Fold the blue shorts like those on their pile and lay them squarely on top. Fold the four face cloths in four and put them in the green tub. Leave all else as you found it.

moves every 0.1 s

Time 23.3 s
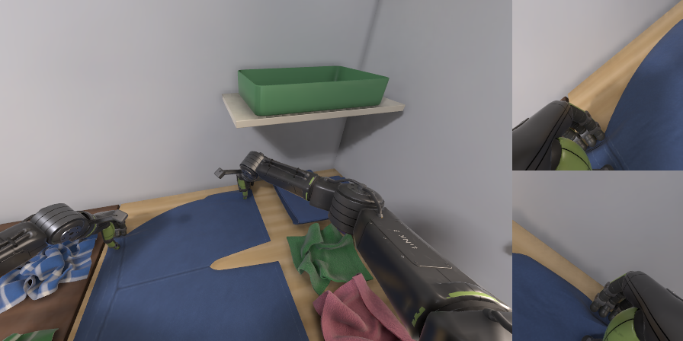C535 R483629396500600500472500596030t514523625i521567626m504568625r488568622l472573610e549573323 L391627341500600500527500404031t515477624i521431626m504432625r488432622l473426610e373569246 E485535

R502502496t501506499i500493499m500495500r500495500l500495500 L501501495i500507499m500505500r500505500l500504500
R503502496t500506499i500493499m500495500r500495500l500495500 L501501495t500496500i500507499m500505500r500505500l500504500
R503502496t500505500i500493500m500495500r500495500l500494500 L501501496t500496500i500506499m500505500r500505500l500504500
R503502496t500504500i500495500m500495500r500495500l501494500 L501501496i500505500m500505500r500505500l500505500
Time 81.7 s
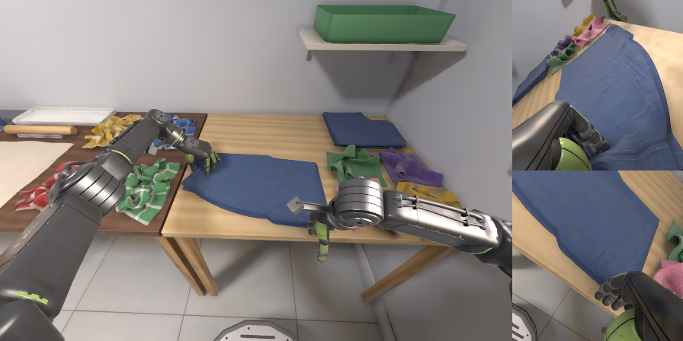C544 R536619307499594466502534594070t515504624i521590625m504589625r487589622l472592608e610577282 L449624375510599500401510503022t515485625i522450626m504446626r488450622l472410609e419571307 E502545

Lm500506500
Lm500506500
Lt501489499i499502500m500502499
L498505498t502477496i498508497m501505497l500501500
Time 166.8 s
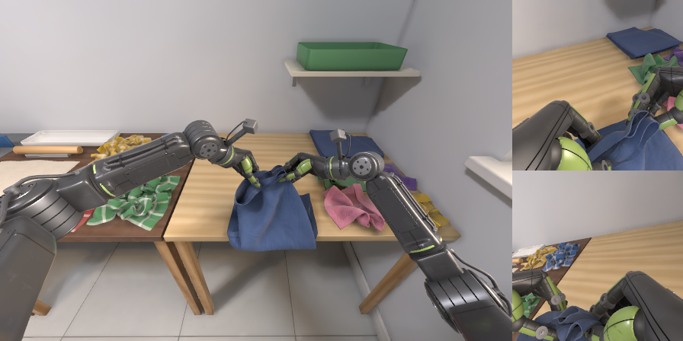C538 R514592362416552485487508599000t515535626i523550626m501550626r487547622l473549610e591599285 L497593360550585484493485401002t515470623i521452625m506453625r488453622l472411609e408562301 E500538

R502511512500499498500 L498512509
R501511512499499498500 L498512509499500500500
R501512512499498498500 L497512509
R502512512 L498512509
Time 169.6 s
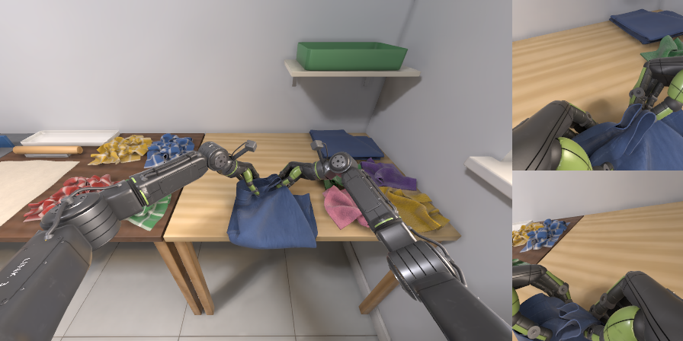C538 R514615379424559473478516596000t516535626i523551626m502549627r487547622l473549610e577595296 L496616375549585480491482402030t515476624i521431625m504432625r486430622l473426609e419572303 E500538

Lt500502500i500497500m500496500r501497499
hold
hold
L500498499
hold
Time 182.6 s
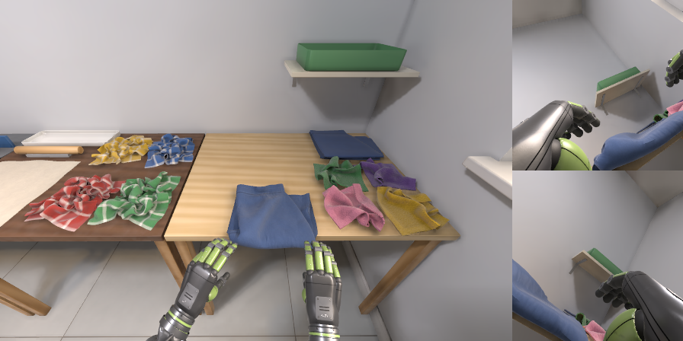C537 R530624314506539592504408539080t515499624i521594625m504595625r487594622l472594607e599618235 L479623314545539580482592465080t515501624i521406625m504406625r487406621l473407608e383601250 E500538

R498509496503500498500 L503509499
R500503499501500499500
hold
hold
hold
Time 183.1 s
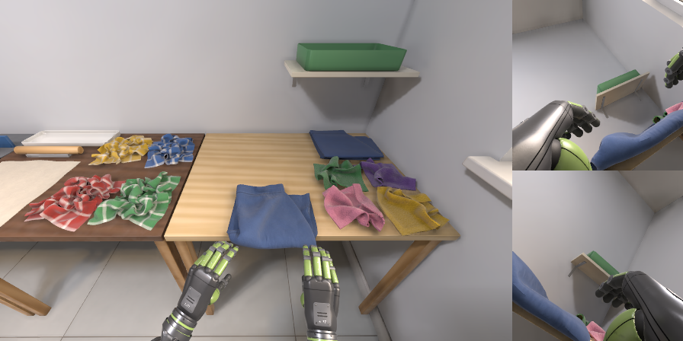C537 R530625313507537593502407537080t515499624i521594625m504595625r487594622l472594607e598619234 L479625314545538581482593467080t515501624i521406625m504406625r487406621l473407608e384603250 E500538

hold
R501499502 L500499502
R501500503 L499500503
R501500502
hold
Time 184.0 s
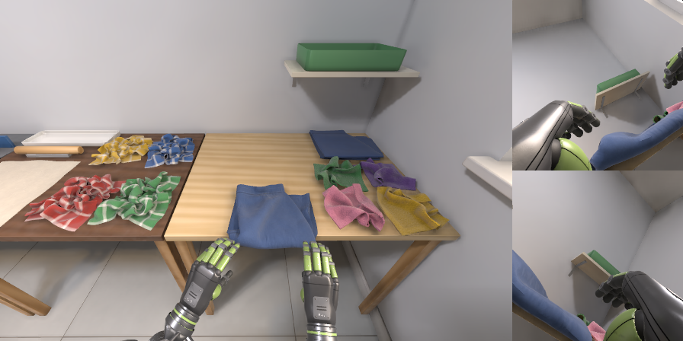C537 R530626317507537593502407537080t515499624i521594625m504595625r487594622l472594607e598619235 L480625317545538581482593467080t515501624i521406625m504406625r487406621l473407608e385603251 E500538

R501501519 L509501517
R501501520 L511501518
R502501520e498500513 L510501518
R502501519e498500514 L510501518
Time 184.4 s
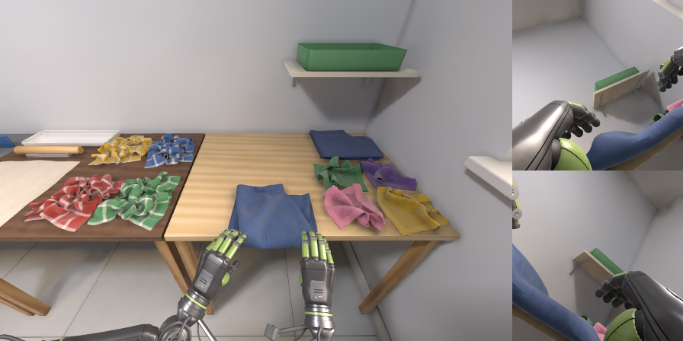C537 R531626325507537593502407537080t515499624i521594625m504595625r487594622l472594607e597620240 L484626325545538581482593467080t515501624i521406625m504406625r487406621l473407608e389606255 E500538

R501502519 L510501518
R501502518 L510502518
R501502517 L509502517e510502513
R501501514 L507501513
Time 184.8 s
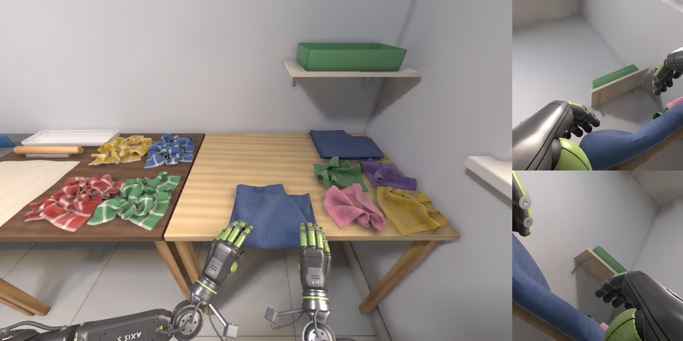C537 R531627333507537593502407537080t515499624i521594625m504595625r487594622l472594607e595620245 L488627333545538581482593467080t515501624i521406625m504406625r487406621l473407608e394608260 E500538

R501501510 L505501509
L503501505
R500499500
hold
hold
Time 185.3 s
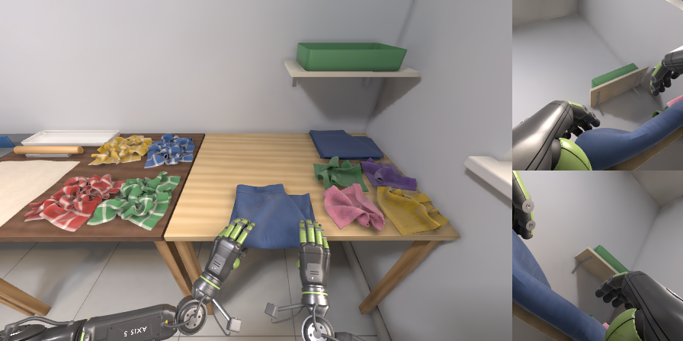C537 R531628335506537593502407537080t515499624i521594625m504595625r487594622l472594607e595620246 L489627334545538581482593467080t515501624i521406625m504406625r487406621l473407608e396608262 E500538

hold
hold
L500499498
R499499499
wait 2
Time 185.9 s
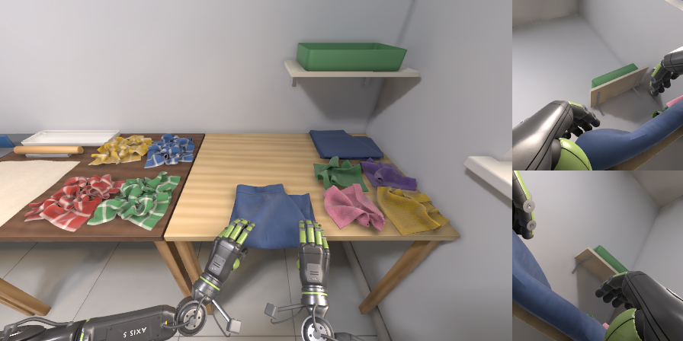C537 R531628335507537593502407537080t515499624i521594625m504595625r487594622l472594607e594620246 L489627334545538581482593467080t515501624i521406625m504406625r487406621l473407608e396608262 E500538

hold
Rt500506500i500493500m500495500r500495500l500495502 Lt500494500i500505500m500505500r500505500l499506502
hold
Rt500506500i500493500m500495500r500495500l500495502 Lm500505500r500505500l500506501
Rt500506500i500494500m500495500r500495500l500495500 Lt500495500i500505500m500505500r500505500l500501499
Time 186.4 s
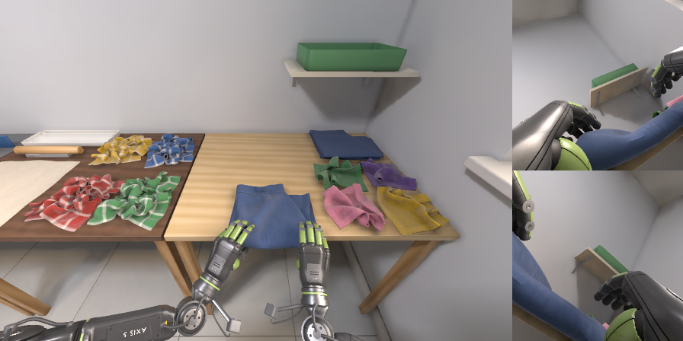C537 R531628335507537593502407537068t515505624i521587625m504589625r487589622l472589609e594620246 L489627334545538581482593467069t515495624i521411625m504411625r487411621l473417611e396608262 E500538

Rt500506500i500494500m500495500r500495500 Lt500495500i500505500m500505500r500505500l500498499
Rt500505500i500494500m500495500r500495500l500497500 Lt500495500i500505500m500505500r500505500l499497498
Rt500505500i500494500m500495500r500495500l500496500 Lt500495500i500505500m500505500r500505500l499497498
Rt500505500i500495500m500495500r500495500l500495500 Lt500495500i500505500m500505500r500505500l499497498
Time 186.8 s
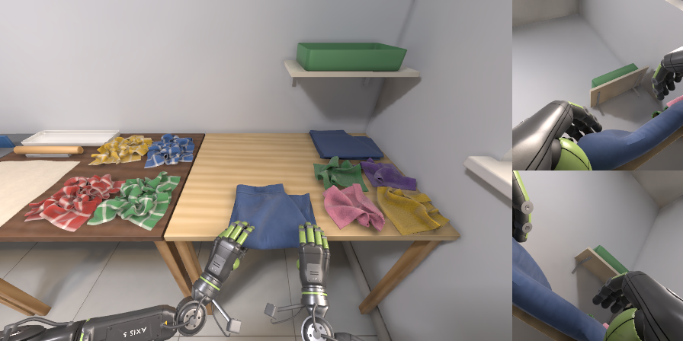C537 R531628335506537593502407537055t515511624i521579625m504583626r488583622l473583609e594620246 L489627334545538581482593467057t515489624i521417625m504417625r487417621l474418611e396608262 E500538

Ri500495500m500495500r500495500 Lt500495500i500505500m500505500r500505500l499492498
Rt500504500i500495500m500495500r500495500l500496500 Lt500496500i500505500m500505500r500505500
Rt500504500i500496500m500495500r500495500l500495500 Lt500496500i500505500m500505500r500505500
Rt500504500i500496500m500495500r500495500l500495500 Lt500496500i500505500m500505500r500505500
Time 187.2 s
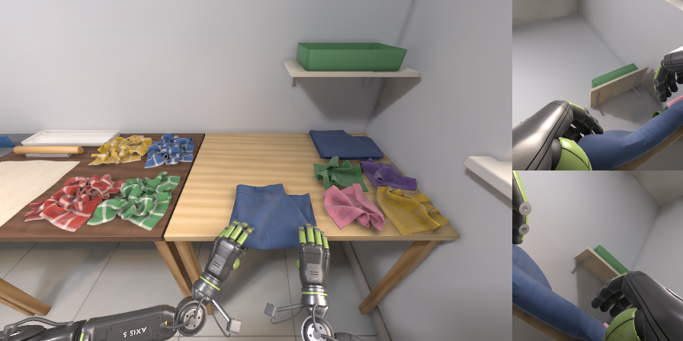C537 R531628335506537593502407537044t515516624i521573625m504577626r488577622l473577609e594620246 L489627334545538581482593467046t515484624i521423626m504423626r487423621l472410609e396608262 E500538

Rt500504500i500496500m500495500r500495500l500495500 Lt500496500i500505500m500505500r500505500
Rt500504500i500496500m500495500r500495500l500495500 Lt500496500i500505500m500505500r500505500
Rt500504500i500496500m500495500r500495500l500495500 Lt500496500i500506500m500506500r500505500
Rt500504500i500496500m500495500r500495500l500495500 Li500506500m500506500r500505500
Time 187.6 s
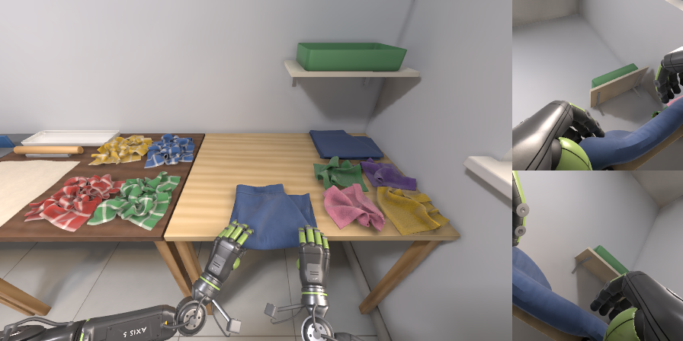C537 R531628335506537593502407537035t515520624i521569625m504571626r488571622l472571609e594620246 L489627334545538581482593467036t515480624i521429626m504429626r487429621l472410609e396608262 E500538

Rt500504500i500496500m500495500r500495500l500495500 Lt500501500i500506500m500506500r500505500
Rt500504500i500496500m500494500r500495500l500495500 Li500506500m500506500r500505500
Rt500505500i500496500m500494500r500495500l500495500 Li500506500m500506500r500505500
Rt500505500i500496500m500494500r500495500l500495500 Li500506499m500506499r500505500
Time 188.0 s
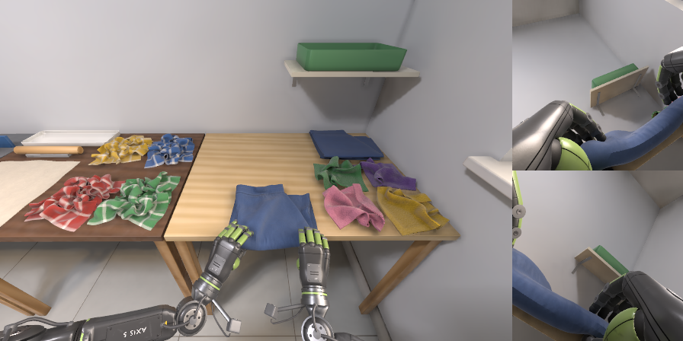C537 R531628335506537593502407537025t515524624i521564625m504564626r488564622l472565609e594620246 L489627334545538581482593467031t515481624i521436626m504435626r487435622l472410609e396608262 E500538

Rt500505500i500496500m500494500r500495500l500495500 Li500507499m500507499r500505500
Rt500505500i500496500m500494500r500495500l500495500 Li500506500m500507499r500505500
Rt500505500i500496500m500494500r500495500l500495500 Lr500505500
Rt500505500i500496500m500494499r500495500l500495500 Li500505500m500506500r500505500
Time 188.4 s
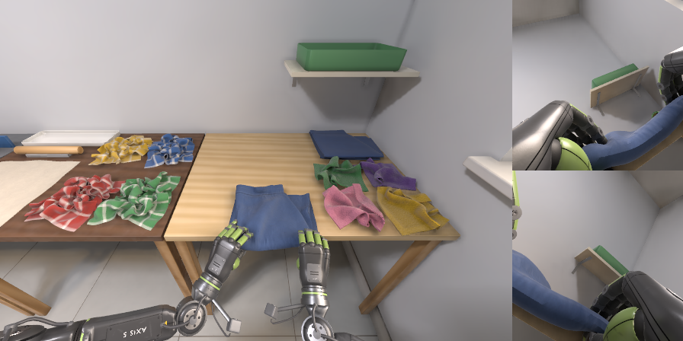C537 R531628335506537593502407537014t515530625i521559625m504557626r488558622l472559609e594620246 L489627334545538581482593467026t515481624i521441626m504440626r487440622l472410609e396608262 E500538

Rt500505500i500496500m500494499r500494500l500495500 Li500507499m500506499r500506500
Rt500506500i500495500m500494499r500494500l500494500 Li500507499m500506499r500506500
Rt500506500i500495500m500495500r500494500l501494500 Li499507499m500507499r500506499
Rt500507499i500494500m500494499r500494500l501494500 Li499506499r500507499
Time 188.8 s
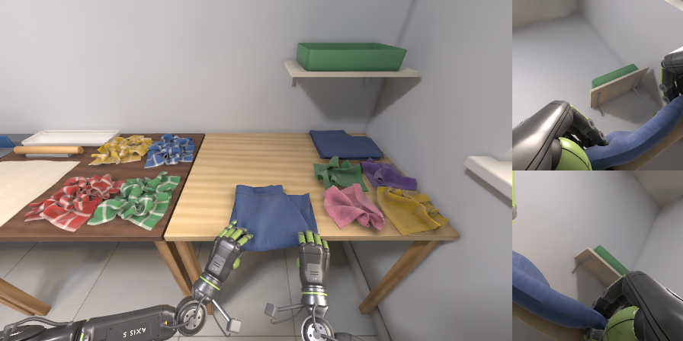C537 R531628335506537593502407537008t515532625i521556626m504554627r487551622l472552609e594620246 L489627334545537581482593467020t515482624i521447626m504445626r487446622l472410609e396608262 E500538

Rt500503499i500493499m500493499r500495500 Li499506499m500506499r500506499
Ri500492498m500493498 Li500506499m500507499r500506500
Rt500510498i499494498m500496498 Lt500492499i500503498m500503498
Rt502523493i498490496m500494496 Lt501480496i499509496m501506496
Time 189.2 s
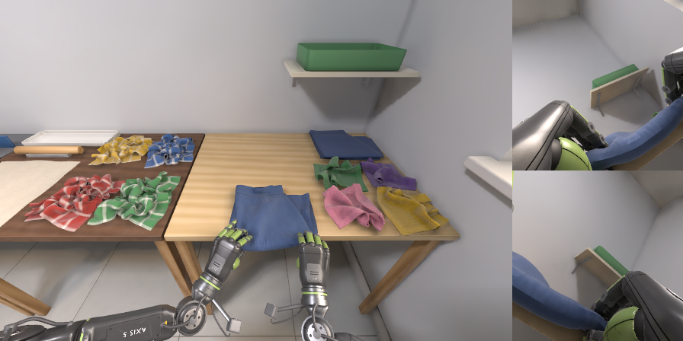C537 R531628335506537593502407537007t515531626i522553626m504552627r487548622l473549609e594620246 L489627334545537581482593467014t515479624i521451625m504449626r487450623l472410609e396608262 E500538

Rt503534487i498485493m501491494r500499499 L500502500t503469492i498514494m501508495l501501500
Rt504536485i498482492m501489494 Lt503471491i498515494m501509496
Lt503473491i497516493m501510496
Lt502472490i495517492m501512495r502507497l500502501
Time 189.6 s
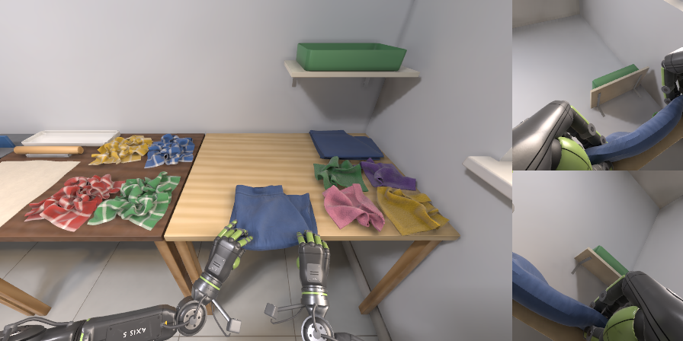C537 R531628335507537593502407537005t516534625i525553626m504553627r487549622l473549609e594620246 L489627334545537581482593468007t515472624i523452625m504449626r487450623l473411609e396608262 E500538

R500500500 Lm501513495
Rm501487494 L500502500t503471490
Lt503471489l500499500
Rm501487493
Ri494481492 Lt503470489
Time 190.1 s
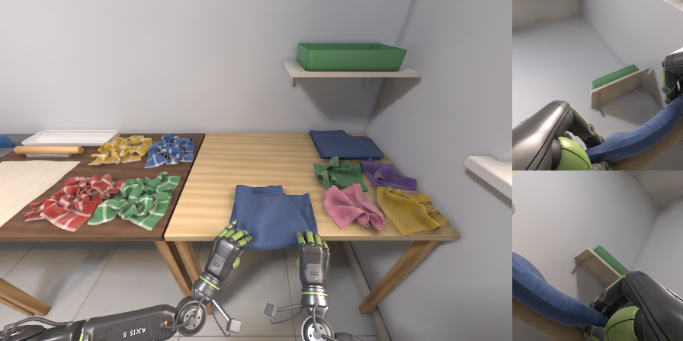C537 R531628335507537593502407537004t516534625i525553626m504553627r487549622l473549609e595620246 L489626334545537581482593468005t516472624i521452625m507451627r488451623l472412610e396608262 E500538

hold
hold
Rt503535485
Rt503536484m501486493
hold
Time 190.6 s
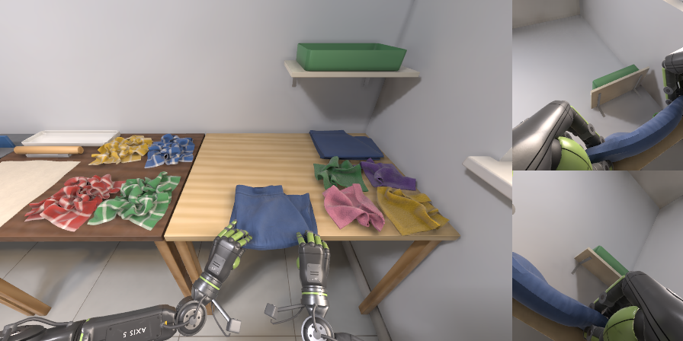C537 R531628335506537593502407537004t516534625i525553626m501552627r487549622l473549609e595620246 L489626334545537581482593468005t516472624i521452625m507451627r488451623l472412610e396608262 E500538

Ri494481491
Ri494480491
hold
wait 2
Ri499478491
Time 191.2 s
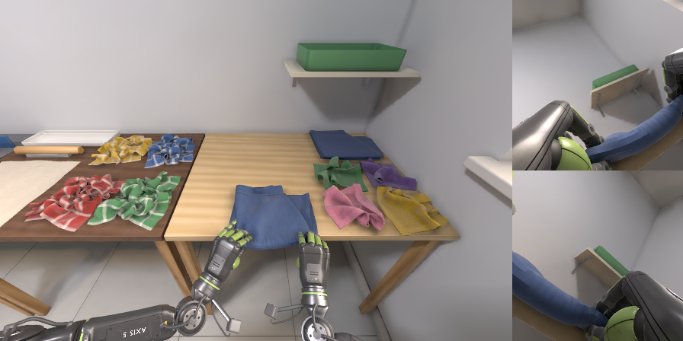C537 R531628335506537593502407537004t514534625i520554627m501552627r487548622l473549609e595620246 L489626334545537581482593468005t516472624i521452625m507451627r488451623l472412610e396608262 E500538

hold
hold
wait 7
L500504500
hold
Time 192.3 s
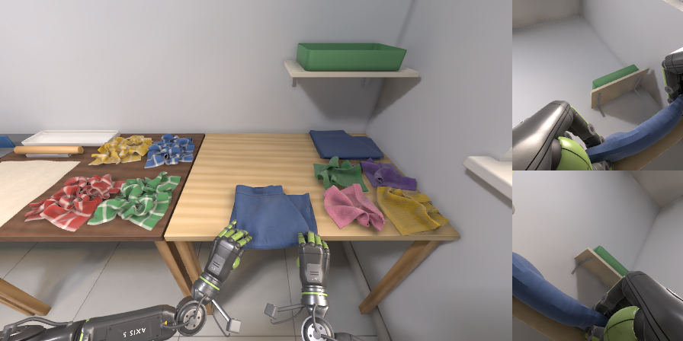C537 R531628335506537593502407537004t514534625i521553626m501552627r487548622l473549609e595620246 L489627334545537581482593468005t516472624i521452625m508451627r488451623l472412610e396608262 E500538

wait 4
R501501501
hold
R500500501
hold
hold
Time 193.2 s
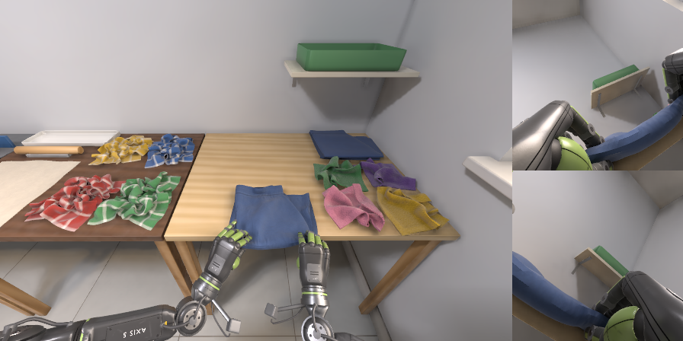C537 R531628335506537593502407537004t514534625i521553626m501552627r487548622l473549609e594620246 L489627334545537581482593468005t516472624i521452625m508451627r488451623l472412610e396608262 E500538

R500494501 L501497501
R500487502 L501490502
R500479504 L500481503
R500473504 L500474504
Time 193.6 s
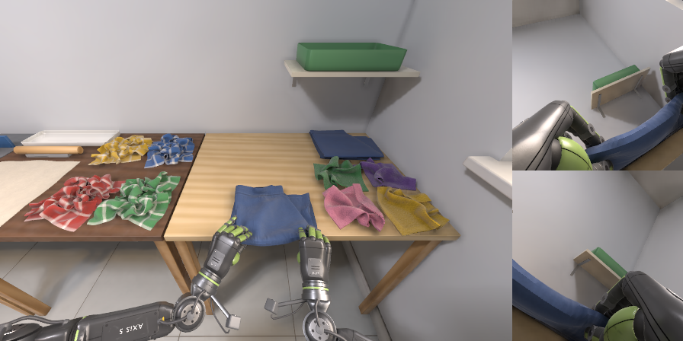C537 R530621336507537593502407537004t514534625i521553626m501552627r487548622l473549609e595620246 L489621335545538581482593467005t516472624i521452625m507452626r488453622l472412610e395607262 E500538

R501470505 L500471506
R500471506e503496510 L500471507
R500472507 L500472507
R500472508 L500472508501500500500e496489509
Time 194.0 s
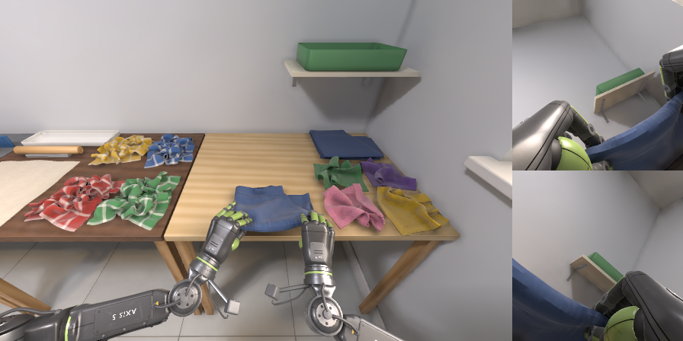C537 R531609339507538592502407538004t514534625i521553626m501552627r487548622l473549609e596618250 L489609338545538581482593467005t516472624i521452625m507452626r488454622l472412610e393604264 E500538

R500473510 L500473510
R500474511 L500474512
R500474513 L500475513
R500474515 L500474515
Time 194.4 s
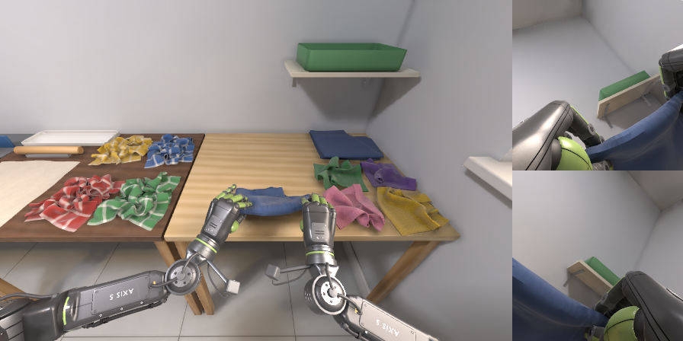C537 R530598344506538592502407538004t514534625i521553626m501552627r487548622l473549609e595617255 L489598344545538581482593467005t516472624i521452625m507452626r488454622l472412610e392600268 E500538

R501474516 L500475516
R501476517e497495520 L500475517e500487515
R500477517e496494521 L500477517e500486515
R500477517e495493520 L500477518
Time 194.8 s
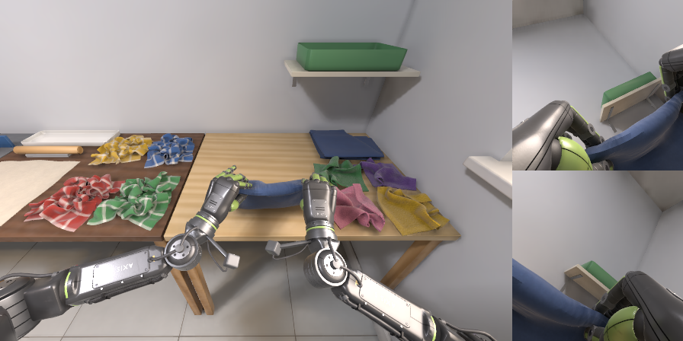C538 R530588352507538592502407538004t514534625i521553626m501552627r487548622l473549609e593615263 L489588351545538581482593467005t516472624i521452625m507452626r488454622l472412610e392595275 E500538

R500477517e495492519 L500478518500500500500
R500478517e495492519 L500479517
R500478518e494492519 L500479518
R501479519500501500500e494491520 L500479519500500501500
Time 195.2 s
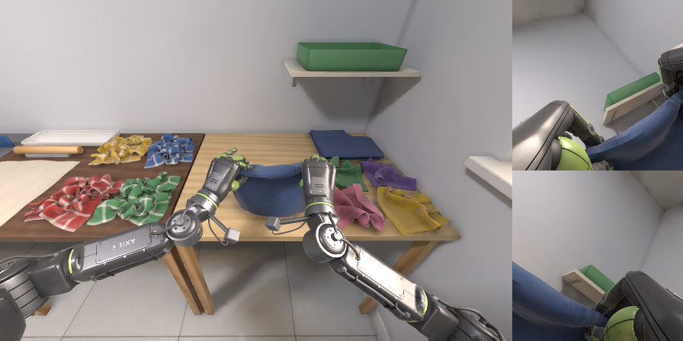C538 R530579361507538592502407538004t514534625i521553626m501552627r487548622l473549609e591611272 L489579360545538581482593467005t516472624i521452625m507452626r488454622l472412610e393589280 E500538

R501480519499501501500 L500480519
R501480520499500501500 L500480520
R500480521 L500480521499500500500
R500481521 L500481521
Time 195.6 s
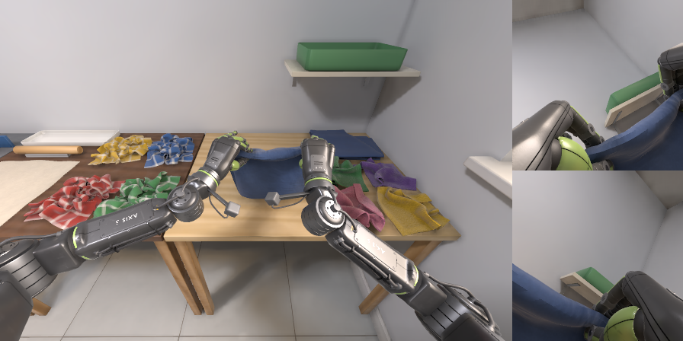C538 R530572370507539592503408539004t514534625i521553626m501552627r487548622l473549609e588607280 L488571369545539580481592465005t516472624i521452625m507452626r488455621l472412610e395583286 E500538

R500481521500500500500 L500482522
R501482522 L500482522500500501500
R501483523499500500500e495484517 L500482523e507483513
R500484523 L500484523
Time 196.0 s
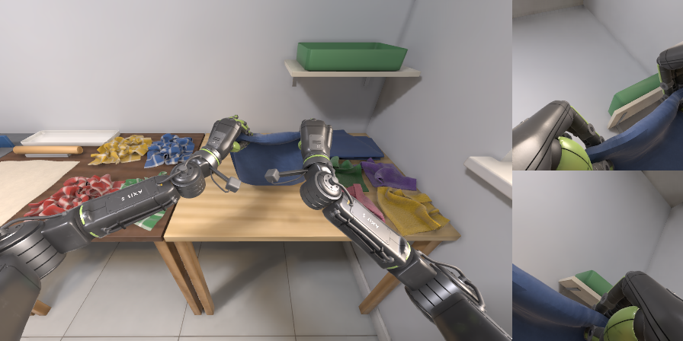C538 R530565381507540591503408540004t514534625i521553626m501552627r487548622l473549609e585602287 L488564380545540580481592465005t516472624i521452625m507452626r488455621l472412610e399577291 E500538

R500486518 L500487518
R500490512 L500491512
R501494505 L500494506500500500500
R501498501
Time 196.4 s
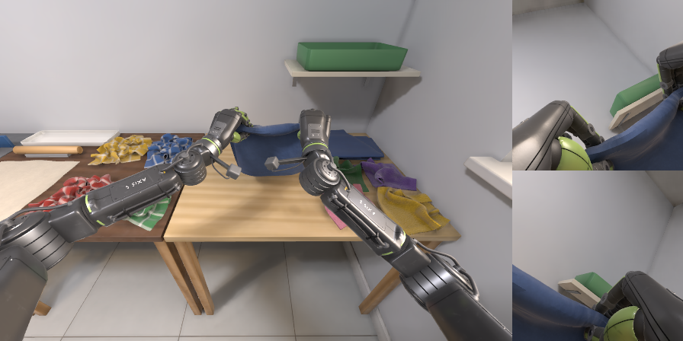C538 R530562386507541591503409540004t514534625i521553626m501552627r487548622l473549609e583598291 L488561385545540580481592465005t516472624i521452625m507452626r488455621l472412610e401574293 E500538

R500498499
hold
hold
hold
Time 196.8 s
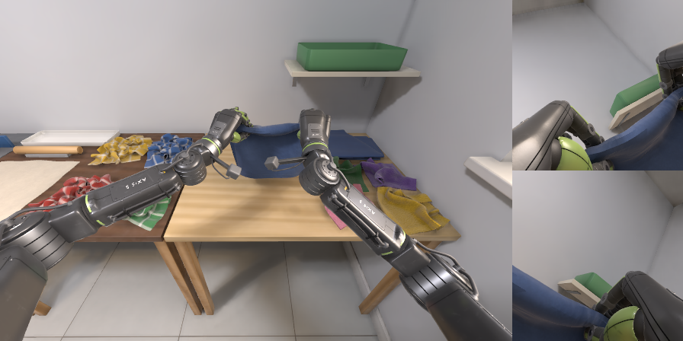C538 R530562386507540591503409540004t514534625i521553626m501552627r487548622l473549609e583598291 L488562385545540580481591465005t516472624i521452625m507452626r488455621l472412610e401574294 E500538

hold
hold
R500498497 L500497498
R500497497
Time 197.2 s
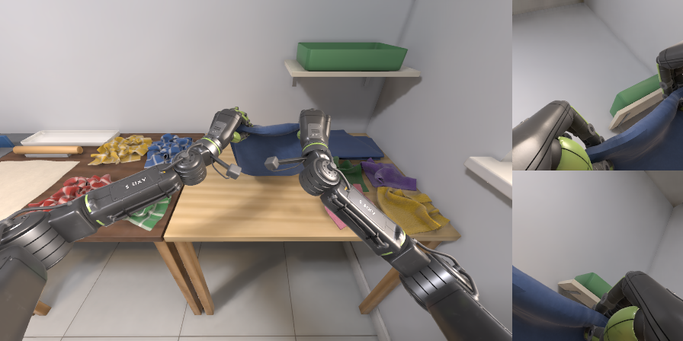C538 R530562385507540591503408540004t514534625i521553626m501552627r487548622l473549609e583598291 L488561385545540580481592465005t516472624i521452625m507452626r488455621l472412610e401574294 E500538

hold
hold
hold
hold
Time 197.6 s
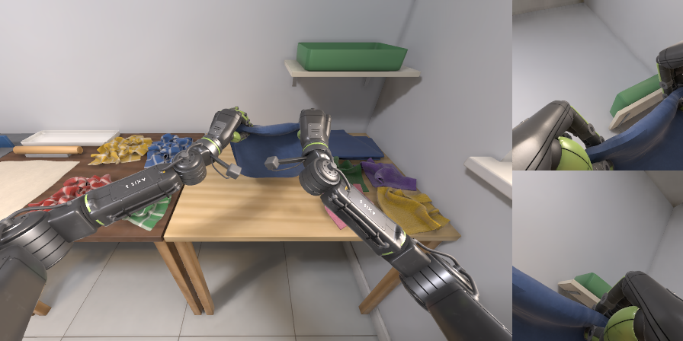C538 R530561385507540591503409540004t514534625i521553626m501552627r487548622l473549609e583598291 L488561385545540580481591465005t516472624i521452625m507452626r488455621l472412610e401574294 E500538

hold
hold
R500499498
hold
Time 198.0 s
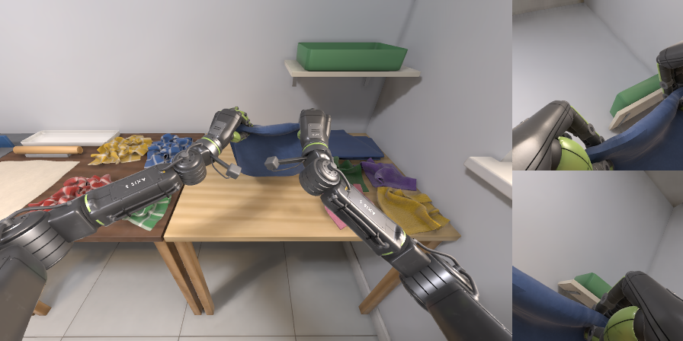C538 R530561385507540591503408540004t514534625i521553626m501552627r487548622l473549609e583598291 L488561385545540580481591465005t516472624i521452625m507452626r488455621l472412610e401574294 E500538

hold
hold
hold
hold
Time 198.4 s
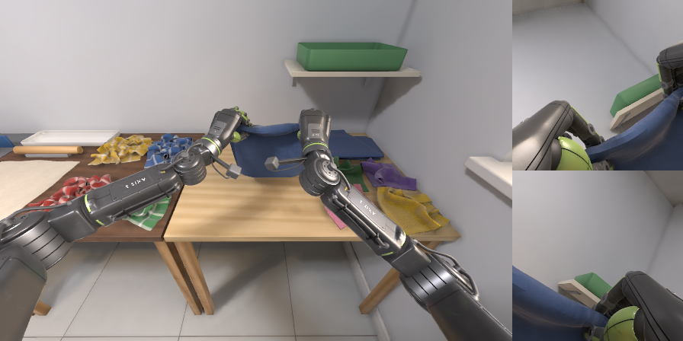C538 R530561385507540591503409540004t514534625i521553626m501552627r487548622l473549609e583598291 L488561385545540580481591465005t516472624i521452625m507452626r488455621l472412610e401574294 E500538

hold
hold
hold
hold
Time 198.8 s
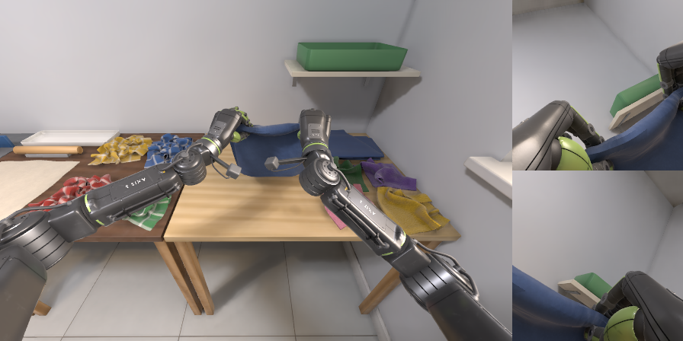C538 R530561385507540591503409540004t514534625i521553626m501552627r487548622l473549609e583598291 L488561385545540580481591465005t516472624i521452625m507452626r488455621l472412610e401574294 E500538

hold
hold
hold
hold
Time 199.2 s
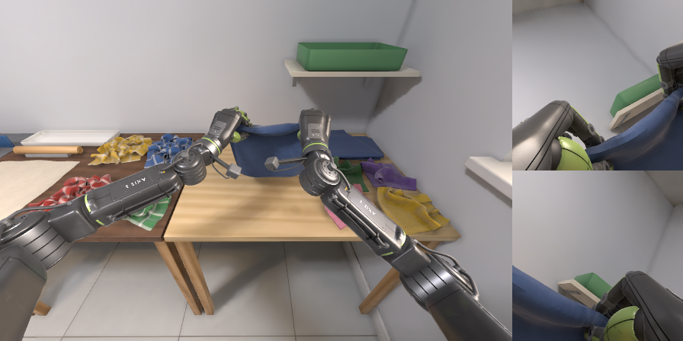C538 R530561385507540591503409540004t514534625i521553626m501552627r487548622l473549609e583598291 L488561385545540580481591465005t516472624i521452625m507452626r488455621l472412610e401574294 E500538

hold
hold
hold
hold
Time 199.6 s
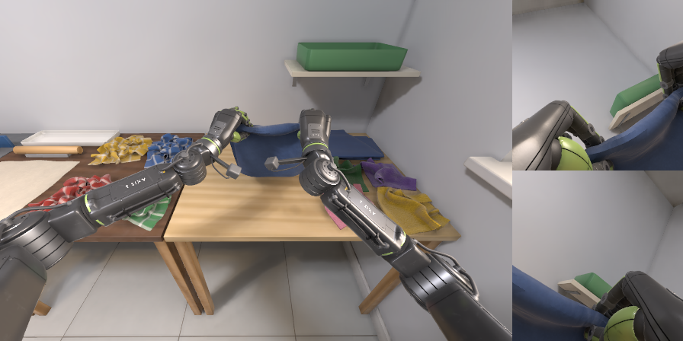C538 R530561385507540591503409540004t514534625i521553626m501552627r487548622l473549609e583598291 L488561385545540580481591465005t516472624i521452625m507452626r488455621l472412610e401574294 E500538

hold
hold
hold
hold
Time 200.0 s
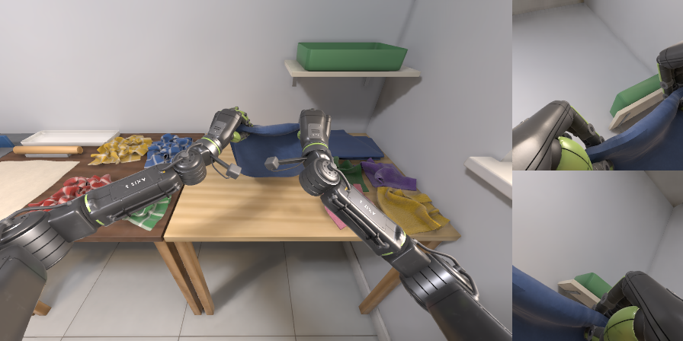C538 R530561385507540591503409540004t514534625i521553626m501552627r487548622l473549609e583598291 L488561385545540580481591465005t516472624i521452625m507452626r488455621l472412610e401574294 E500538

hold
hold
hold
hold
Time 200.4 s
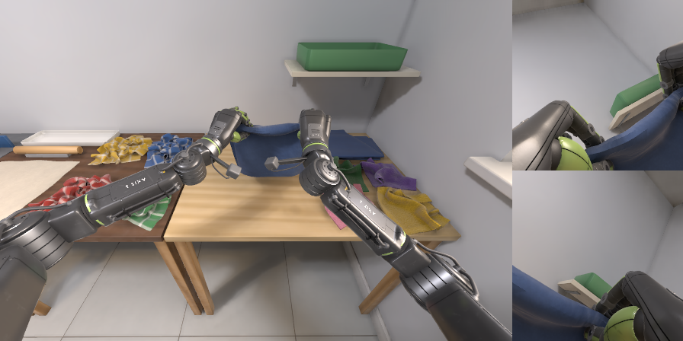C538 R530561385507540591503409540004t514534625i521553626m501552627r487548622l473549609e583598291 L488561385545540580481591465005t516472624i521452625m507452626r488455621l472412610e401574294 E500538

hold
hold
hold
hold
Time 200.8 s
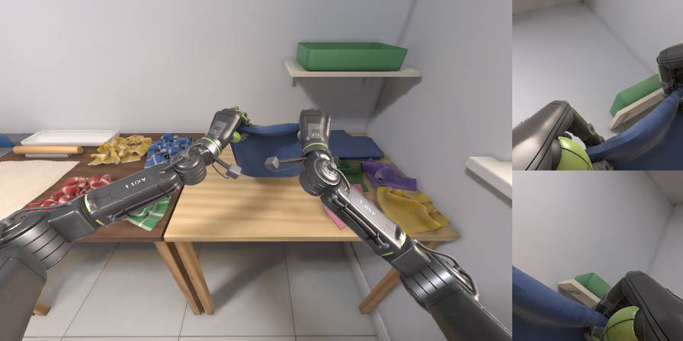C538 R530561385507540591503409540004t514534625i521553626m501552627r487548622l473549609e583598291 L488561385545540580481591465005t516472624i521452625m507452626r488455621l472412610e401574294 E500538

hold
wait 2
L500499498
R500504499e501504501 L500504498e500504501
R500511499e501511501 L500511499e500511501
